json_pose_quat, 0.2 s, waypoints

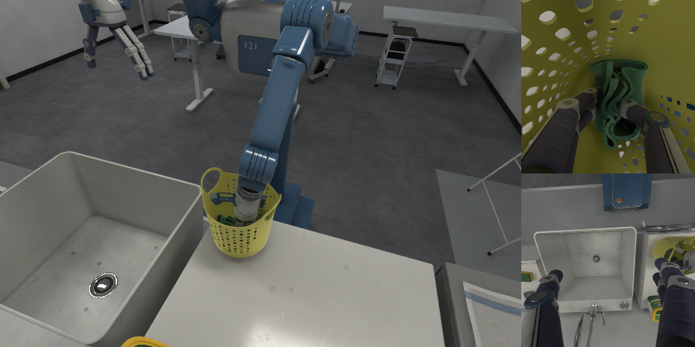R 547 -225 392, 0 0 -100, 0 100 0, 126, tips 0 -75 146, 12 74 147, -12 74 147. L 634 96 50, 0 -20 -98, -92 -38 8, 5, tips 0 15 147, 12 -7 148, -12 -7 147. Camera 1067 277 650, -72 -21 -66, -31 95 4
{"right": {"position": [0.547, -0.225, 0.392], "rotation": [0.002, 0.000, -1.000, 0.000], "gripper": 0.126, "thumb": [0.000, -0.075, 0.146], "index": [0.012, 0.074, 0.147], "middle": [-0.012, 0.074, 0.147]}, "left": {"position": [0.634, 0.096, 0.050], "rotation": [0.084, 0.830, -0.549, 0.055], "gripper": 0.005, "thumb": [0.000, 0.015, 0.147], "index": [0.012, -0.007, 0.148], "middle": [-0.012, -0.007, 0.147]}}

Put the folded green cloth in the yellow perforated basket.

{"right": {"rotation": [0.001, 0.000, -1.000, 0.000]}, "left": {"position": [0.639, 0.100, 0.053], "rotation": [0.050, 0.832, -0.548, 0.072], "gripper": 0.000, "thumb": [0.000, 0.006, 0.144], "index": [0.012, 0.002, 0.145], "middle": [-0.012, -0.001, 0.144]}}
